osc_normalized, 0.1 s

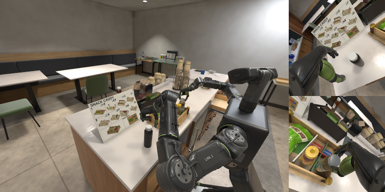R 459 -286 382, 0 2 -100, 100 1 0, 33, tips 15 21 124, 23 71 126, 6 69 125, -10 43 56, -22 42 51. L 418 289 452, 0 1 -100, -100 0 0, 71, tips 15 -4 125, 24 -90 125, 7 -90 125, -10 -41 66, -22 -39 59. Base. Camera 83 753 888, 58 -70 -43, -76 -65 4

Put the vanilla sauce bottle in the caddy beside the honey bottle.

[0.000, 0.001, -0.011, 0.000, 0.000, 0.000, 0.61, 0.000, 0.000, 0.000, 0.000, 0.000, 0.000, 0.000, 0.000, 0.000, 0.000, 0.000, 0.000, 0.000, 0.000, 0.000, 0.000, 0.000, 0.000, 0.000, 0.000, 0.000, -0.48, 0.000, 0.000, 0.000, 0.000, 0.000, 0.000, 0.000, 0.000, 0.000, 0.000, 0.000, 0.000, 0.000, 0.000, 0.000, 0.000, 0.000, 0.000]
